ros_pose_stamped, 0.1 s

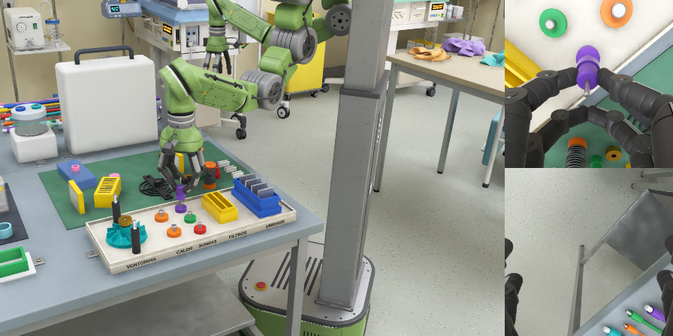R 442 -193 118, 0 0 -100, 1 100 0, 126, tips 18 -74 147, 18 74 147, -18 74 147, -18 -74 147. L 214 580 79, 0 0 -100, 100 8 0, 11, tips 19 12 146, 18 -15 146, -18 -5 143, -18 4 143. Base. Camera -283 1585 650, 28 -86 -43, -95 -32 3
right_pose: {position: {x: 0.4424, y: -0.1933, z: 0.1176}, orientation: {x: -0.004, y: -1.000, z: 0.000, w: 0.002}}
right_gripper: {position: 0.1261}
right_thumb: {thumb_x: 0.0184, thumb_y: -0.0738, thumb_z: 0.1467}
right_index: {index_x: 0.0184, index_y: 0.0736, index_z: 0.1467}
right_middle: {middle_x: -0.0184, middle_y: 0.0736, middle_z: 0.1467}
right_ring: {ring_x: -0.0184, ring_y: -0.0736, ring_z: 0.1467}
left_pose: {position: {x: 0.2138, y: 0.5804, z: 0.0789}, orientation: {x: 0.679, y: 0.734, z: 0.000, w: 0.003}}
left_gripper: {position: 0.0107}
left_thumb: {thumb_x: 0.0187, thumb_y: 0.0120, thumb_z: 0.1459}
left_index: {index_x: 0.0184, index_y: -0.0148, index_z: 0.1464}
left_middle: {middle_x: -0.0184, middle_y: -0.0054, middle_z: 0.1427}
left_ring: {ring_x: -0.0184, ring_y: 0.0040, ring_z: 0.1429}
base: {forward: 0.0000, left: 0.0000, turn_left: 0.000}

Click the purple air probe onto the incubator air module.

right_pose: {position: {x: 0.4429, y: -0.1934, z: 0.1173}, orientation: {x: -0.004, y: -1.000, z: 0.000, w: 0.002}}
left_pose: {position: {x: 0.2128, y: 0.5814, z: 0.0749}, orientation: {x: 0.678, y: 0.735, z: -0.001, w: 0.000}}
left_gripper: {position: 0.0000}
left_thumb: {thumb_x: 0.0186, thumb_y: -0.0180, thumb_z: 0.1276}
left_index: {index_x: 0.0184, index_y: 0.0276, index_z: 0.1178}
left_middle: {middle_x: -0.0184, middle_y: 0.0258, middle_z: 0.1205}
left_ring: {ring_x: -0.0184, ring_y: -0.0273, ring_z: 0.1197}
base: {forward: 0.0000, left: 0.0001, turn_left: 0.000}
